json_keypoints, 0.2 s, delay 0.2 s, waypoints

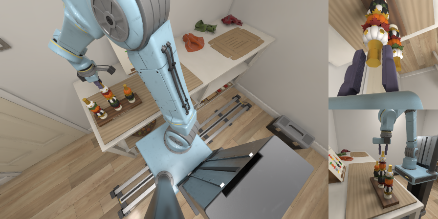R 456 198 282, 0 0 -100, -97 26 0, 27. Camera -9 147 700, 37 -27 -89, -58 -81 0
{"arm": {"points": [456.5, 197.8, 401.7, 479.1, 191.5, 281.7, 433.6, 203.6, 281.7]}}

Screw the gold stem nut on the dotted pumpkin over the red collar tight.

{"arm": {"points": [459.3, 189.2, 401.4, 479.4, 201.3, 281.3, 439.5, 176.2, 281.4]}}
